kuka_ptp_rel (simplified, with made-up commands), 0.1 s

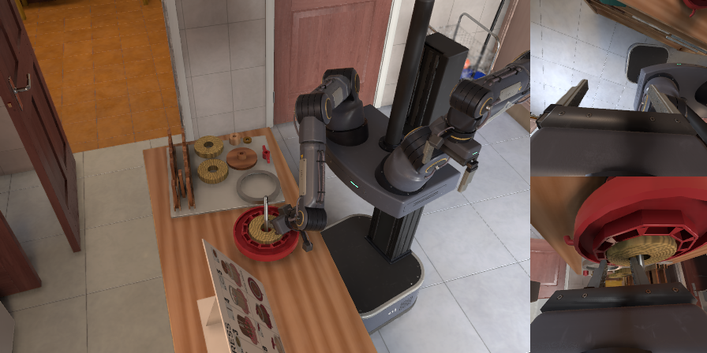R joints -40 84 2 60 -49 91 -30, 469 33 73, 6 -72 -69, 100 9 -1, 41. L joints -4 -33 -9 110 -25 100 -9, 180 360 404, 0 0 -100, 0 -100 0, 110. Torso joints 529. Base. Camera 1014 874 1233, -37 -62 -69, -85 52 0

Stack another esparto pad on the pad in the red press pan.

R: PTP_REL {A1 -0.48, A2 -1.35, A3 0.60, A4 1.53, A5 0.03, A6 0.46, A7 0.51}
